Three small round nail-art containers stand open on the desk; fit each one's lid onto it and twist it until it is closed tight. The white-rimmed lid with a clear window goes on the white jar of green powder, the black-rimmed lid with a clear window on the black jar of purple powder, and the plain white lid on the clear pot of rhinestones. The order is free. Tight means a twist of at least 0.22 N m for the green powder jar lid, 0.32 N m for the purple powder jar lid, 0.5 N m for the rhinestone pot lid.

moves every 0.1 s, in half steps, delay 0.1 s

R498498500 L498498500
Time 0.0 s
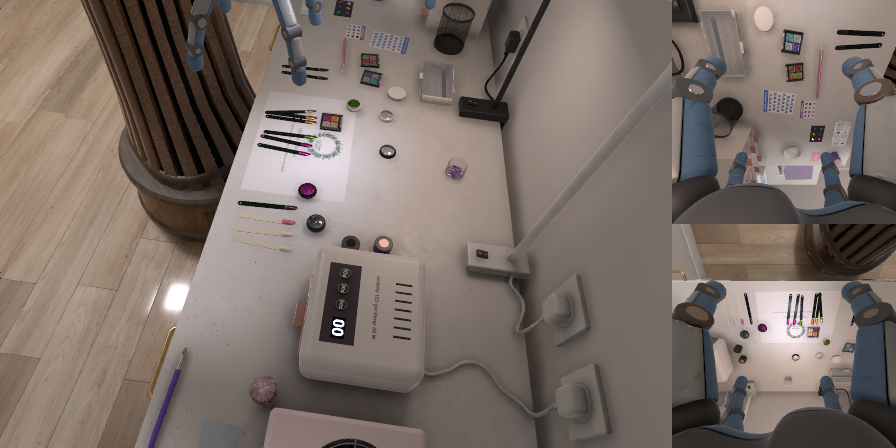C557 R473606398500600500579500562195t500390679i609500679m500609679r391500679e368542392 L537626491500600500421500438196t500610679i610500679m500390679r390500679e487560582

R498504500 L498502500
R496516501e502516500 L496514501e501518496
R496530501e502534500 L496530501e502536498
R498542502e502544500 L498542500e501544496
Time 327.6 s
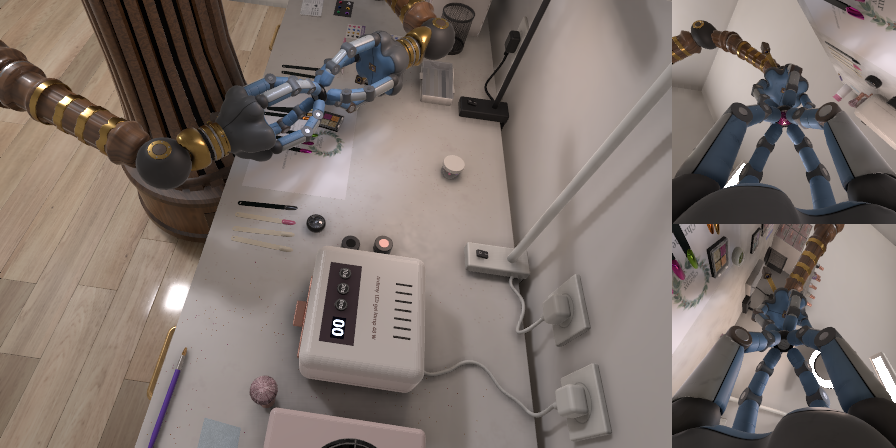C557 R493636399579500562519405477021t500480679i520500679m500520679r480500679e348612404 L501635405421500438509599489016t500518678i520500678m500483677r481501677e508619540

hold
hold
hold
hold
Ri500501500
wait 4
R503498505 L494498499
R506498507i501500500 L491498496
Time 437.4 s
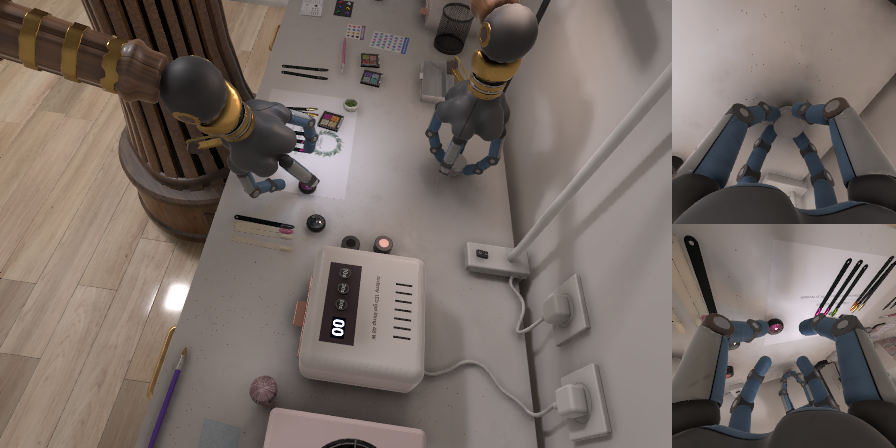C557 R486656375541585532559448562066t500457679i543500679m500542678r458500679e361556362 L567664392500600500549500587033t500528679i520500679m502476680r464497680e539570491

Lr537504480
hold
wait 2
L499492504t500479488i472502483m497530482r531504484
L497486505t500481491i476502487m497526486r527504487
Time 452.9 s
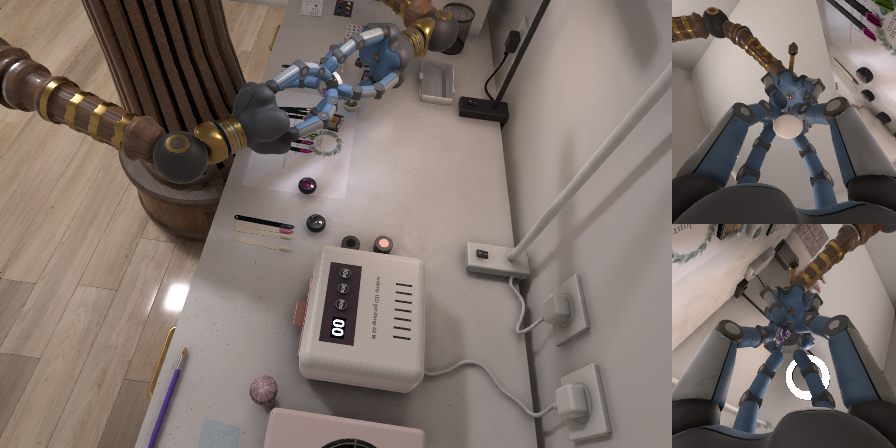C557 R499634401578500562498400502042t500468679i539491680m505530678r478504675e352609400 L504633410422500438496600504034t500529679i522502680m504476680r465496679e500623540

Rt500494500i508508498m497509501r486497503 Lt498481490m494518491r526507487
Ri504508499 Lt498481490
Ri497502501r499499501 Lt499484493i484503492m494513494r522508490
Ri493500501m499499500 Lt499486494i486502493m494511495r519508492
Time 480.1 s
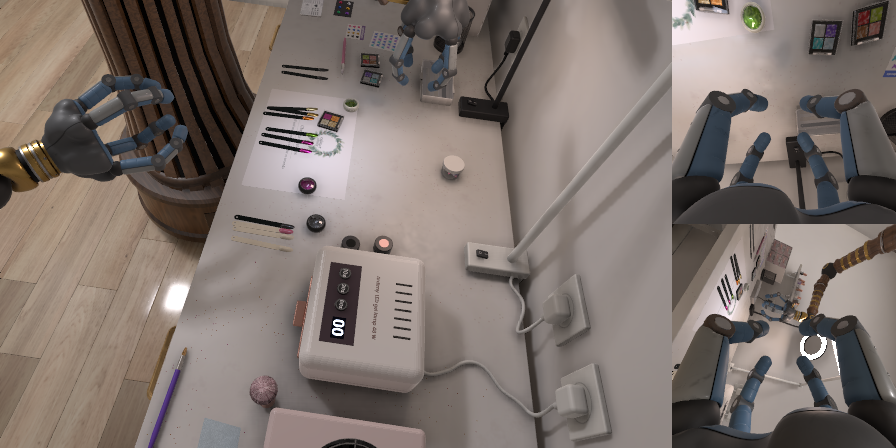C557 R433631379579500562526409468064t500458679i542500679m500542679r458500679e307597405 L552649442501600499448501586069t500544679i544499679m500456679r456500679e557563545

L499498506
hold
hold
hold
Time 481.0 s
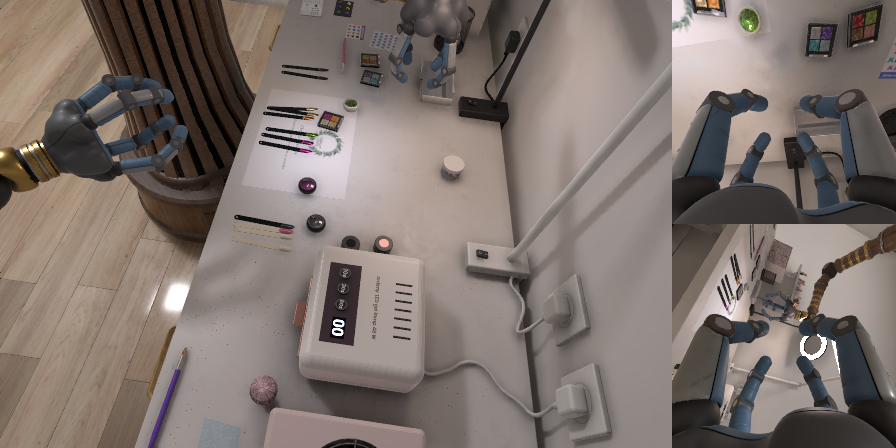C557 R433631379579500562526409468064t500458679i542500679m500542679r458500679e307597405 L551649443500600499448501585069t500544679i544499679m500456679r456500679e557563546

done
